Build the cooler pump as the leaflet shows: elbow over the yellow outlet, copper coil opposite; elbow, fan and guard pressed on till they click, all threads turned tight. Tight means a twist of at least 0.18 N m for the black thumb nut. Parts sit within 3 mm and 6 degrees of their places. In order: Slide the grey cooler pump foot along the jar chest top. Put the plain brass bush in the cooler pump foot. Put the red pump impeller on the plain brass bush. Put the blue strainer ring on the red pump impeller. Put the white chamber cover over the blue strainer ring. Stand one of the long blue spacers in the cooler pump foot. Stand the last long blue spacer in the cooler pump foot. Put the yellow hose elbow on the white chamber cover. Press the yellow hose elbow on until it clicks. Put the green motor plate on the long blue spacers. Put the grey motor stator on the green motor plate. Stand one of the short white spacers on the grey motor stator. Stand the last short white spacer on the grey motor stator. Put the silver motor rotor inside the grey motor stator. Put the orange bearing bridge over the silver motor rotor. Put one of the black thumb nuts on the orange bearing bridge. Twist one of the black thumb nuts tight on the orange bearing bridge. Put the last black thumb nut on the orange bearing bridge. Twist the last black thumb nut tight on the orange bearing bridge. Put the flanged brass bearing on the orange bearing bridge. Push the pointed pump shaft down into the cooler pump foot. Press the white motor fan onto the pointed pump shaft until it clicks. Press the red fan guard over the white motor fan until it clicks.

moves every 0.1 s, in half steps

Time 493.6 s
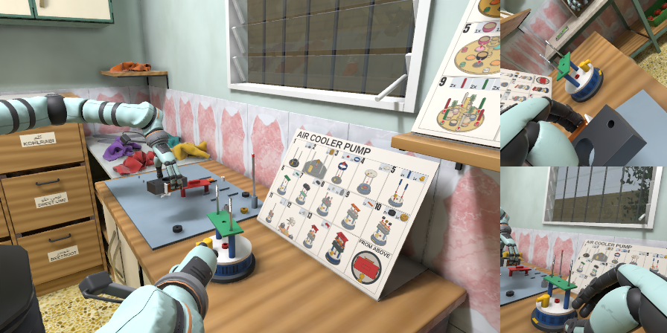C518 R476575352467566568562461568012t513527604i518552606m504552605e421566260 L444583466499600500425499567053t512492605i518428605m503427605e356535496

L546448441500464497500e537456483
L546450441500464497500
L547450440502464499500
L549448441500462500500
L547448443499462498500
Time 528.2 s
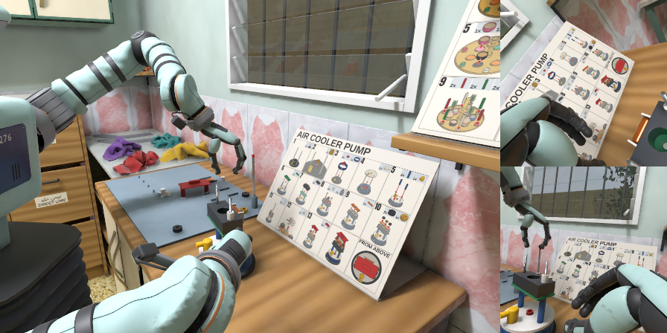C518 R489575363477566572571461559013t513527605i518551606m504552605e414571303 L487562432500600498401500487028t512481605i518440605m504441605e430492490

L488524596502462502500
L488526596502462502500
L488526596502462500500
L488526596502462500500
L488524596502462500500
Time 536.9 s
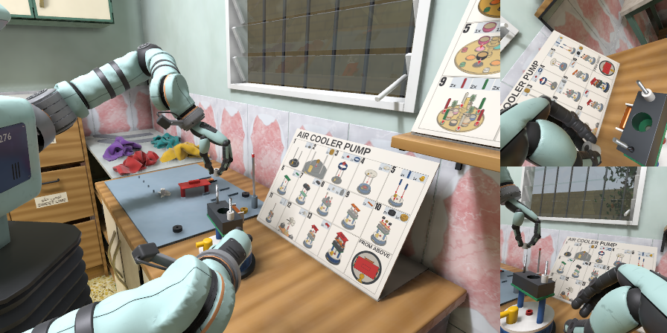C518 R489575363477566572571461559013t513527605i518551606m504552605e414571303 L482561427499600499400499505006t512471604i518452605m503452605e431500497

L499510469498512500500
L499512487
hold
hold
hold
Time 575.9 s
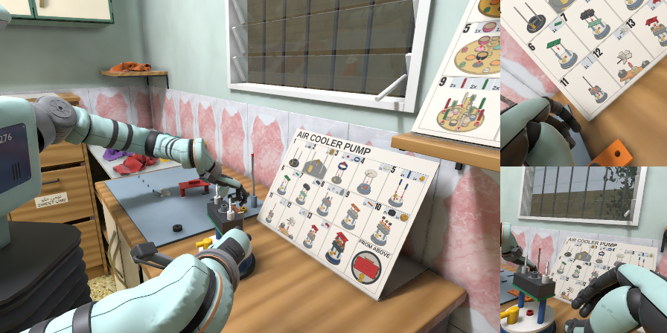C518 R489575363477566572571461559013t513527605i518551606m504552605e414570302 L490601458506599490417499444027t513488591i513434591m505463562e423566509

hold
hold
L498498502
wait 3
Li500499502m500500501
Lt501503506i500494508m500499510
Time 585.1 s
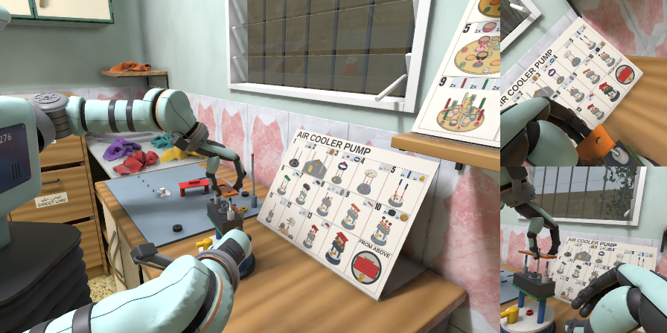C518 R489575363477566572571461559013t513527605i518551606m504552605e414570302 L489565407508600495408505460025t513479604i517442605m504442605e447536472

L498512500
L498514502
L497508503
hold
hold
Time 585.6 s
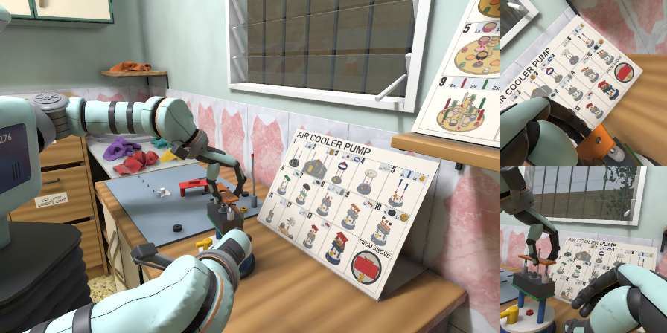C518 R489575363477566572571461559013t513527605i518551606m504552605e414570302 L489568407509600496408506461025t513479604i517442605m504442605e447538472

hold
L498498502499500504500
L498500502497500505500
L498504502497500505500
L498510502
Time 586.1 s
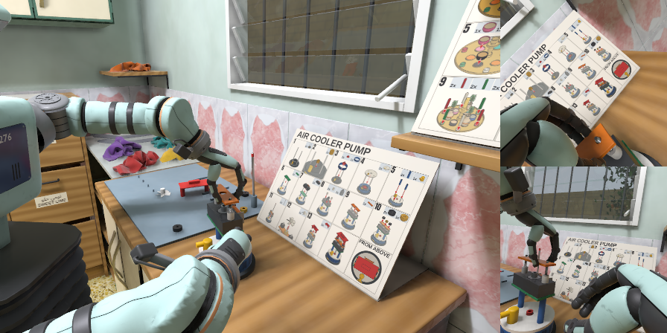C518 R489575363477566572571461559013t513527605i518551606m504552605e414570302 L489569407505600494408502461025t513479604i517442605m504442605e447539472

L498518502500500502500
L498524502
L498516502
L499506504
L497500503
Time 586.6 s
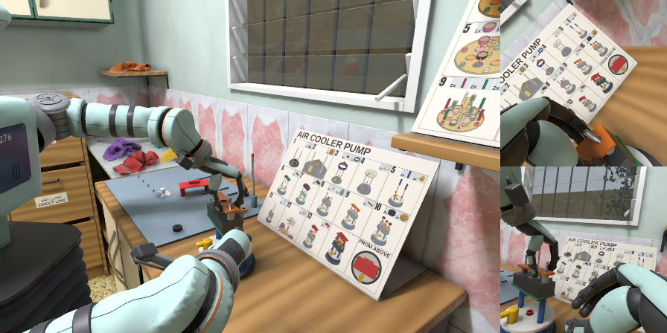C518 R489575363477566572571461559013t513527605i518551606m504552605e414570302 L489574407504600494408502461025t513479604i517442605m504442605e447542472

L495498503
L494498501
L496498499
L498498498
hold
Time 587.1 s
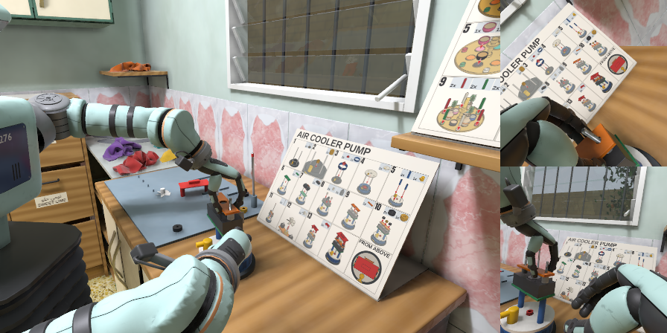C518 R489575363477566572571461559013t513527605i518551606m504552605e414570302 L489575406504600494408502461025t513479604i517442605m504441605e447542472

L500498502
hold
hold
L496496501
hold
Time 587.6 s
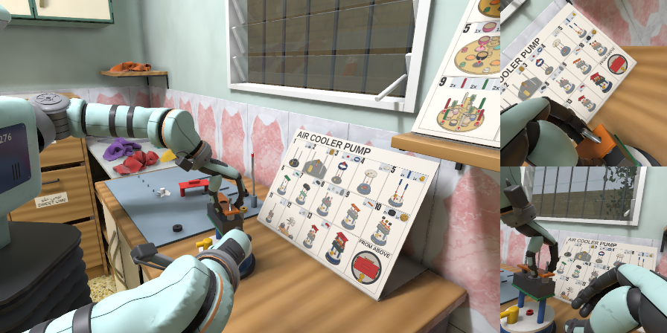C518 R489575363477566572571461559013t513527605i518551606m504552605e414570302 L489575406504600494408502461025t513479604i517442605m504441605e447542472

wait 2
Lt500492499i500506499m500503500
Lt500499500i500501500m500501500
Lt500501500i500499500m500499500
Lt500501500i500498500m500498500
Lt500502500i500498500m500498500
Lt500502500i500497500m500497500
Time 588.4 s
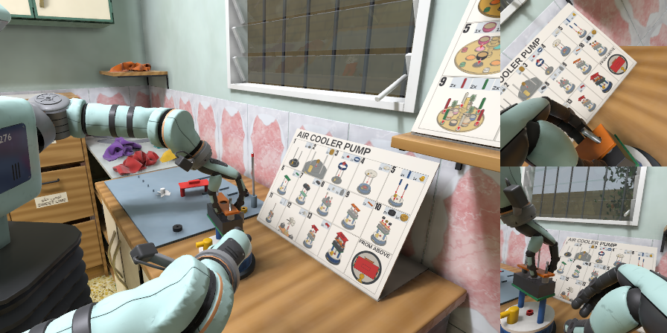C518 R489575363477566572571461559013t513527605i518551606m504552605e414570302 L489575406505600494408502461030t513482605i517439605m504439605e447542472

Lt500506500i500495500m500495500
Lt500505500
hold
hold
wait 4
L497468503
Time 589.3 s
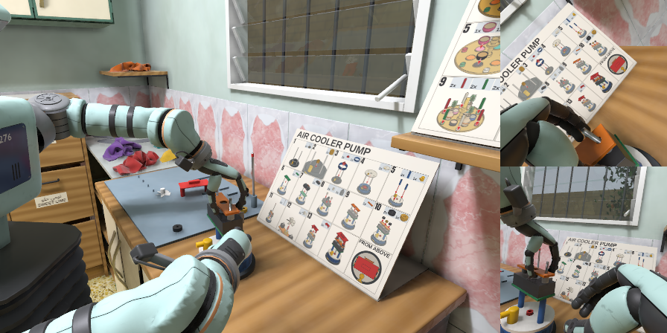C518 R489575363477566572571461559013t513527605i518551606m504552605e414570302 L489575406504600494408502461040t512487605i517435605m504434606e447542472

L497440503e503470495
L498430502
L498434502
L498458502
L498484502
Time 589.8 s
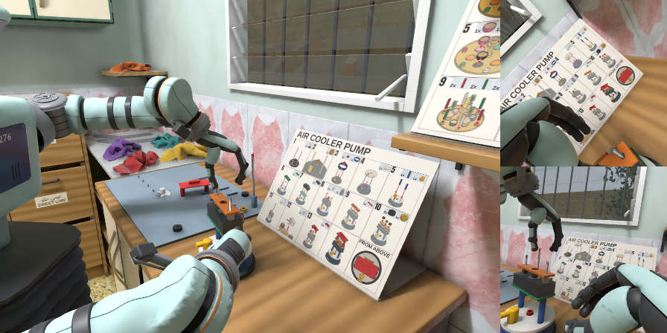C518 R489575363477566572571461559013t513527605i518551606m504552605e414570302 L489560407505600494408502461040t512487605i517435605m504434606e447532471

hold
hold
hold
R497496497 L496496501 B500500502
R496496491500502500500 B499499505
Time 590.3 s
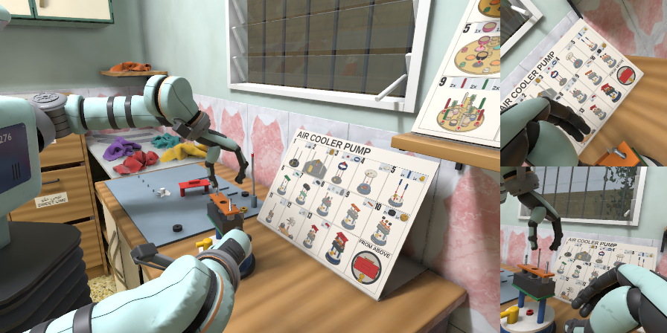C518 R489575363477566572571461559013t513527605i518551606m504552605e414570302 L489560407504600494408502460040t512487605i517435605m504434606e447532471

R495496487500504500500 B498499508
R494496482500504500500 B498499511
R495496480500506500500 B498498513
R496498476500506500500 B497498515
R493498471500506500500 B497498517
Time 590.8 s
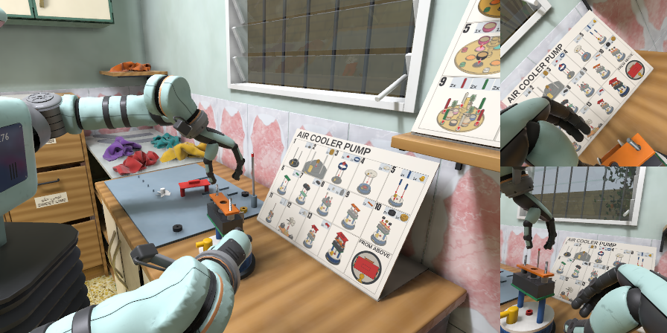C518 R489575363477566572571461559013t513527605i518551606m504552605e414571300 L487560413505600494410502456040t512487605i517435605m504434606e443532475

R492496471500508500500 B497498518
R492498469500508500500 B496497520
R492496466500508500500 B496497522
R491496463500508500500 B496497522
R493498464500508500500 B496497522
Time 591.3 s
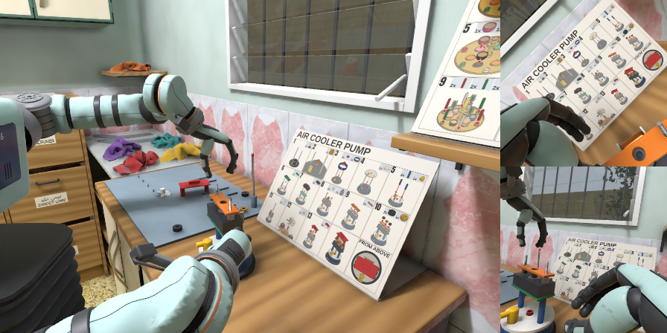C518 R489575363477566572571461559013t513527605i518551606m504552605e415571298 L484560422505600495414502449040t512487605i517435605m504434606e435532481

R492496463500508500500 B496497523
R493496463500508500500 B496497523
R493496465500510500500 B496497522
R493496466500508500500 B496498521
R492498468500508500500 B496498520
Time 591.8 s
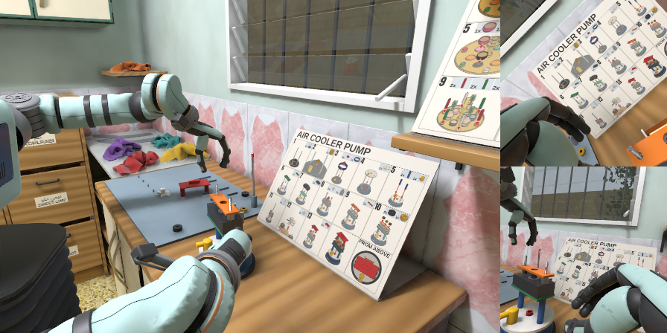C518 R489575363477565572571460559013t513527605i518551606m504552605e416571296 L480560432506600495419502442040t512487605i517435605m504434606e426532486

R493498472499508502500 B496498519
R492496474500506500500 B497498517
R495496475500504500500 B497498515
R497498480500504500500 B498498513
R495498484498504499500 B498498510
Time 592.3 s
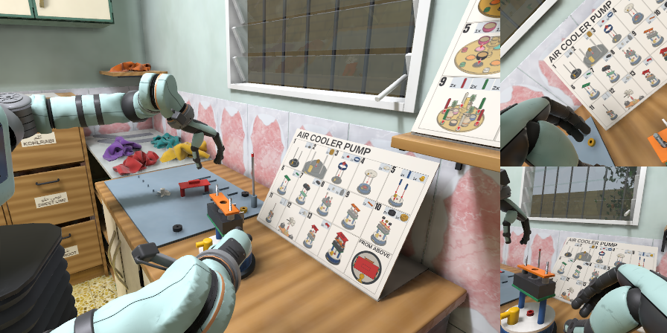C518 R489575363476565572571461559013t513527605i518551606m504552605e417571295 L476560439506600495422502437040t512487605i517435605m504434606e419532490

R497496489498504499500 B498499507
R497496494 B499500505
R496496500
hold
hold
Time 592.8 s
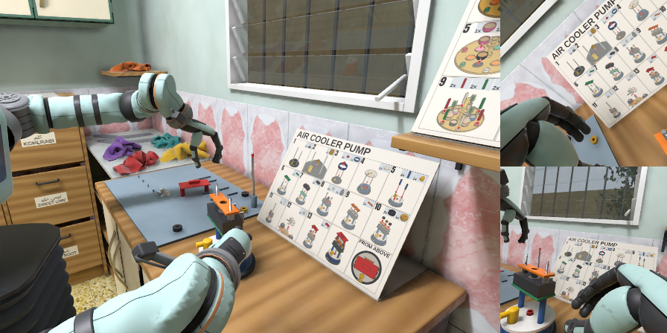C518 R489575363477566571571461559013t513527605i518551606m504552605e417571295 L475560441506600496423502436040t512487605i517435605m504434606e417532491

hold
R496496500
hold
hold
hold
Rt500497500i500504500m500504500 L506500526500506500500
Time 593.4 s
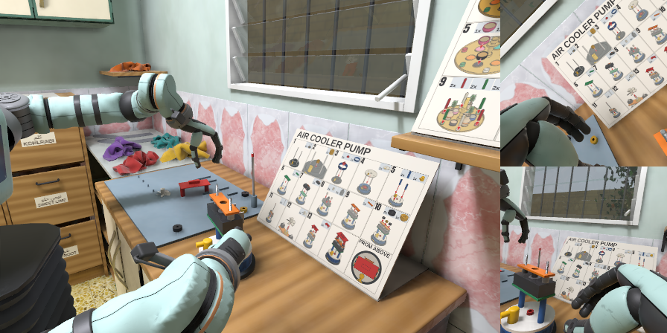C518 R489575363477566571571461559013t513527605i518551606m504552605e416571294 L475560440506600496423502436040t512487605i517435605m504434606e417532491

Rt500491500i500509500m500509500 L513504553502512501500
Rt500486500i500514500m500514500 L520508578502516501500
R497496505t500483500i500517500m500517500 L526508593502520501500
R502498513502502508500t500483500i500517500m500517500 L528510596502522501500
R506500522506504517500 L528510596502524501500
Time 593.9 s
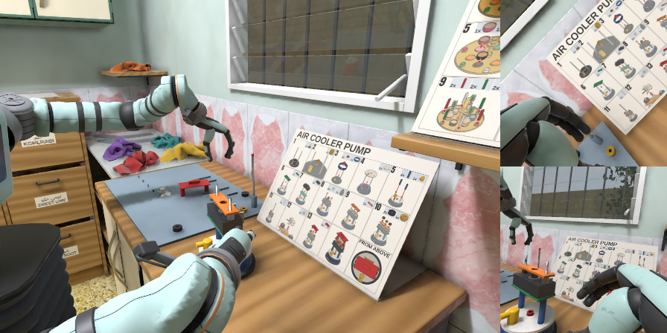C518 R489575364475565572572462558049t512509605i518571606m504571605e417571295 L482562461504600496414501449040t512487605i517435605m504434606e410542502

R509504533510508524500 L528510596503524502500
R512504539511510529500 L528510596504522500500
R513504542513510530500 L528508596503522499500
R514506545513510530500 L528508596502522501500
R512506544513510530500 L528514596503524502500
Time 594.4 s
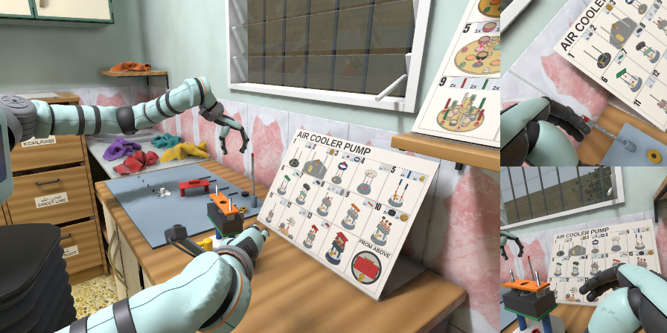C518 R493577375466548581584478549062t512502605i518576606m504577605e422572301 L491566488501600498405500469040t512487605i517435605m504434606e403546510

R511504541513510530500 L527520591504526500500
R510506540512510532500 L523532577503522499500
R506506538513510530500 L518546563503516499500
R501506535511508522500 L512560544501508498500
R497506535506504515500 L507572525
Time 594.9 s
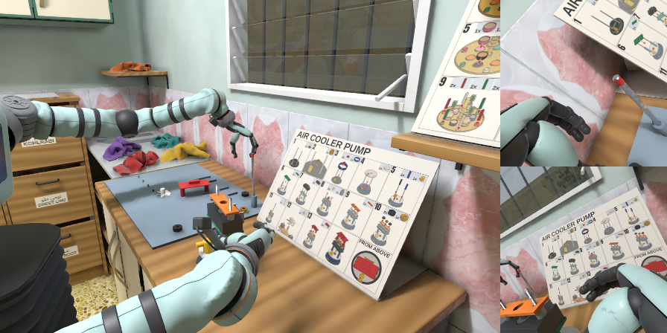C518 R496579386462528588592497540062t512502605i518576606m504577605e424574307 L497577508500600499401500486040t512487605i517435605m504434606e402549510

R491508541 L501580510
R486508545 L498580503
R483508546500502500500 L497570501
R481508547 L497556498500500500500
R478510543 L497532496
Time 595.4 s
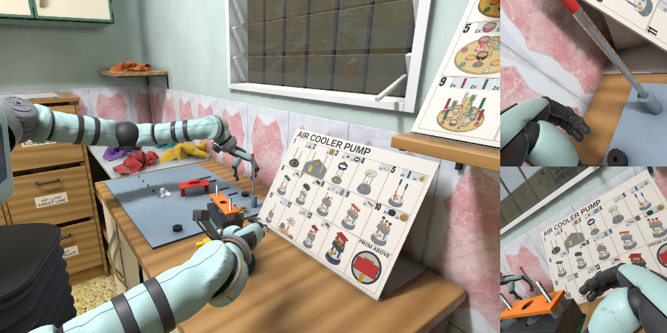C518 R493582399462526589592500539062t512502605i518576606m504577605e425577312 L498598510500600499401500486040t512487605i517435605m504434606e401559508

R481508538
R488504521 L497498498
R494498506
hold
hold
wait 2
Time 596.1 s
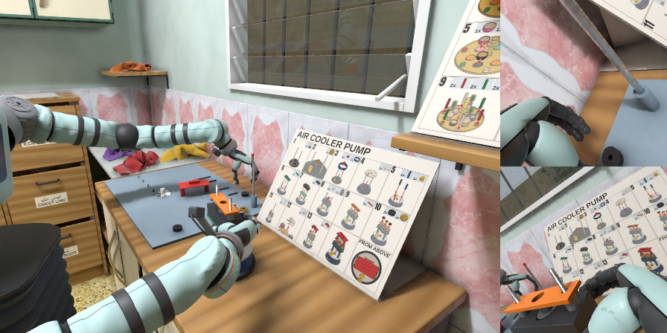C518 R490583404462526589592500539062t512502605i518576606m504577605e425579313 L498599510500600500401500486040t512487605i517435605m504434606e401559508

R497498501 L497494498
L497494496
R497496501
hold
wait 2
Rt500503500i500497500m500495500
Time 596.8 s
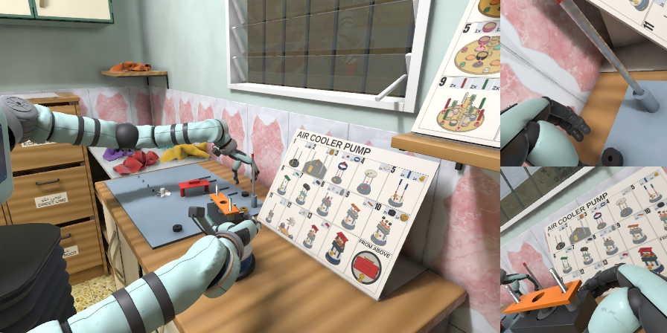C518 R490583404462526589592500539062t512502605i518576606m504577605e425579313 L498599509500600499401500486040t512487605i517435605m504434606e401559508

hold
Rt500503500m500495500
Rt500503500i500497500m500495500
Rt500503500m500495500
Rt500503500i500497500m500495500
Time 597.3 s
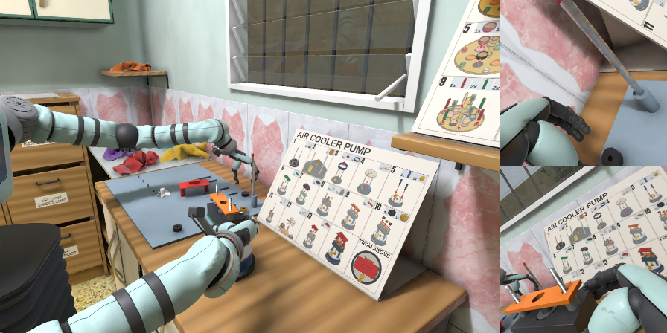C518 R490583404462526589592500539051t513507605i518572606m504568605e425579313 L498599509500600499401500486040t512487605i517435605m504434606e401559508

Rt500503500i500497500m500495500
Rt500503500i500496500m499500500
Rt500503500m500501500
Rt500504500i500496500m500501500
Rt500504500i500495500
Rt500504500i500499500
Rt500507499i500495499m500497499
Rt502522495i499485497m500492498
Rt503535489i499476494m500487497
Rt504537487i499474493m500487497
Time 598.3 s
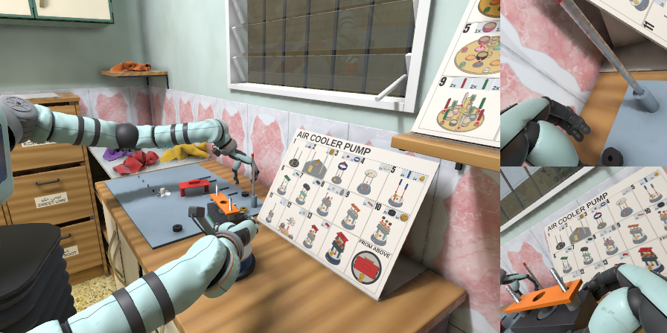C518 R490583404462526589592500539040t513514604i518566605m503567605e425579313 L498599509500600499401500486040t512487605i517435605m504434606e401559508

Rt504538486i499472492m500485496
hold
hold
hold
L497510498
L497524498
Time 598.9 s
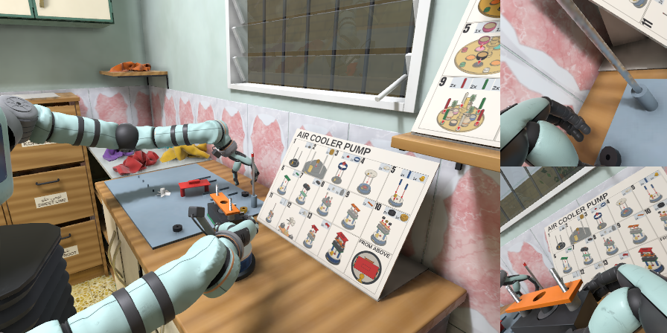C518 R490583404462526589592500539040t513514605i517566605m503566605e425579314 L498601509500600499401500486040t512487605i517435605m504434606e401560508

L498532499
L498534499503502499500
L497530498
L497526498
L498516499
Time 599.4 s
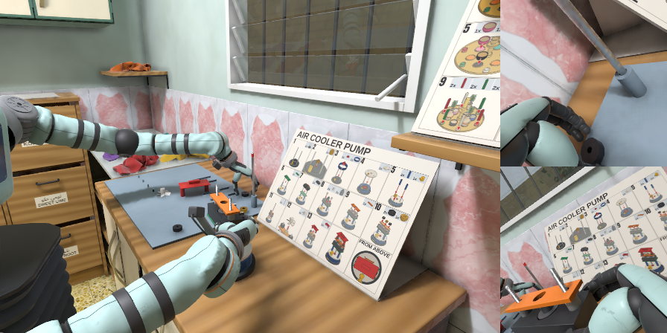C518 R490583404462526589592500539040t513514605i517566605m503566605e425579314 L498610509500600500401500487040t512487605i517435605m504434606e401563506

hold
Rt502538486
Lt500496500i501503500m500503500
Lt500493500i501505500m500505500
Li500505500m500505500
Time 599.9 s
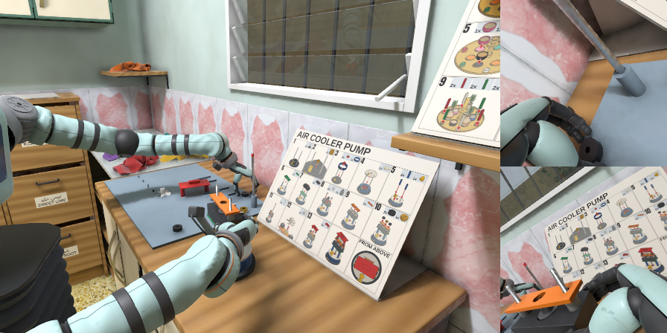C518 R490583404462526589592500539040t512514605i517566605m503566605e425579314 L498611509500600501401500487032t513483605i518438605m504438606e401564505

Lt500495500i500506500m500506500
Lt500496500i500506500m500506500
Lt500496500i500506500m500506500
Lt500495500i500506500m500506500
Lt500500499i500506500m500503500
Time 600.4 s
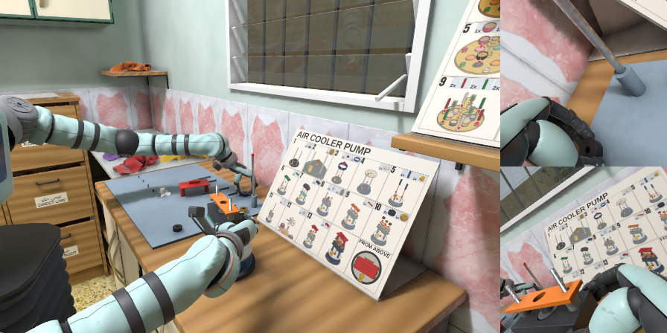C518 R490583404462526589592500539040t512514605i517566605m503566605e425579314 L498611509500600501401500487021t513479605i518445606m504445606e401564505

Lt500497499i500502499m500501499
Lt501492498i500503498m500502498
Lt501487497i499505498m500503498
hold
Li499506498m500504499
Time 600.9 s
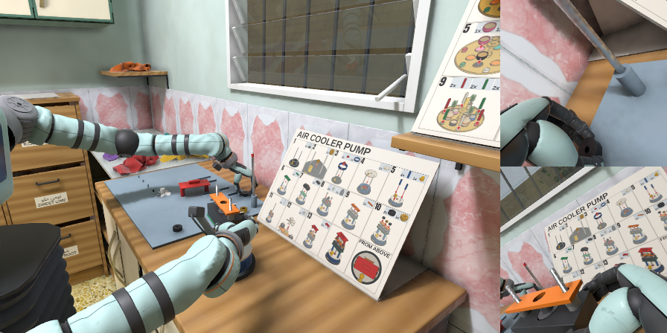C518 R490583404462526589592500539040t512514605i517566605m503566605e425579314 L498611509500600501401500487019t513477604i517446605m503445605e401564505

Li500507498
hold
hold
L497470498
L497438498
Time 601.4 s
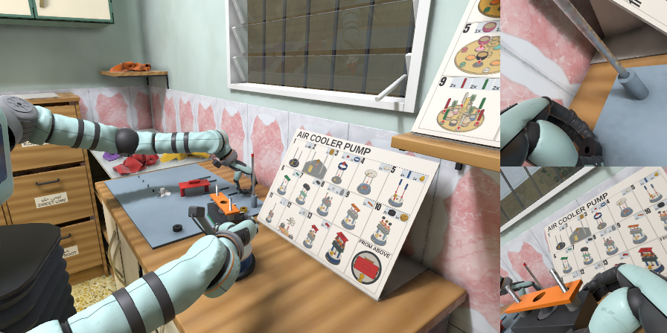C518 R490583404462526589592500539040t512514605i517566605m503566605e425579314 L498606509500600501401500487019t513477604i518446605m503445605e401563506

L497414498
L498400499
L498394499
L497392496
L497394489
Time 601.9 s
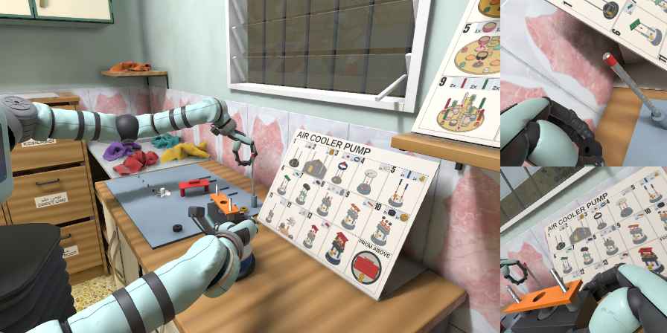C518 R490583404462526589592500539040t512514605i517566605m503566605e425579314 L498579509500600501401500487019t513477604i518447605m503445605e402552509

L496398479
L494414453499496502500
L493432427500494500500
L494458409500494500500
L492480399499492502500
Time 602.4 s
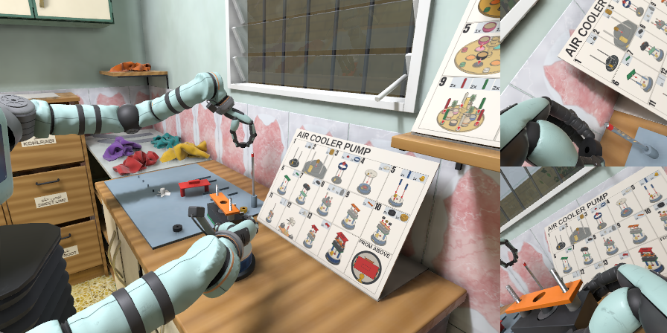C518 R490583404462526589592500539040t512514605i517566605m503566605e425579314 L497562491500600500402500483019t513477604i518447605m503445605e406544507

L492490397500492500500
L490494396500492500500e523496467
L490494396499492502500e526490462
L490494396499494502500
L492494397498494499500
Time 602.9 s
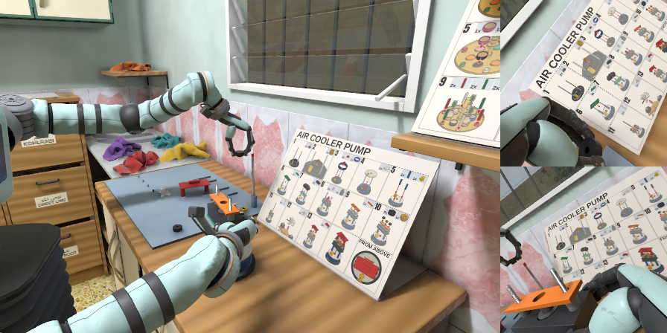C518 R490583404462526589592500539040t512514605i517566605m503566605e425579314 L495561462500600501403500475019t513477604i518447605m503445605e413542497

L492494397498492499500
L489494397499492502500
L489494397500494500500
L490494396498494499500
L491494398498492499500
